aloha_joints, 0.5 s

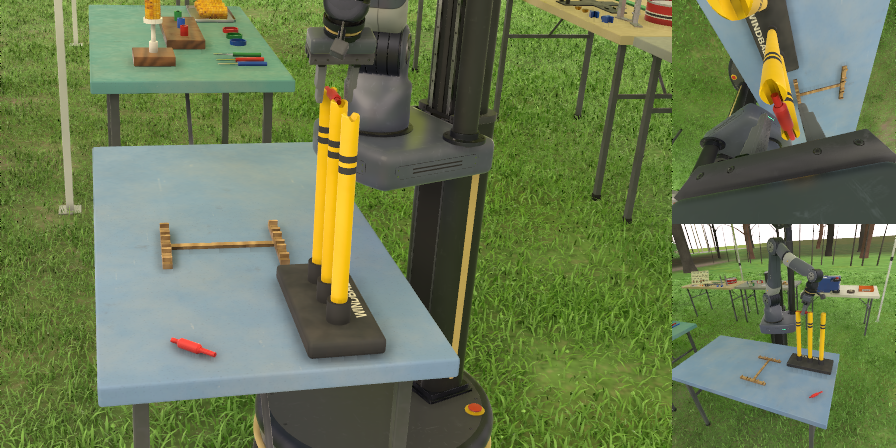R joints -46 22 90 -7 84 157, 321 235 415, -10 -28 -96, 95 -32 0, 42. Torso joints 574. Base. Camera 1207 1600 863, -51 -77 -39, -84 53 6
[-0.807, 0.379, 1.565, -0.120, 1.470, 2.736, 0.38, 0.574, 0.000, 0.000, 0.000]

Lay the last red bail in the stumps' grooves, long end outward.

[-0.794, 0.377, 1.473, -0.110, 1.546, 2.688, 0.38, 0.574, 0.000, 0.000, 0.000]
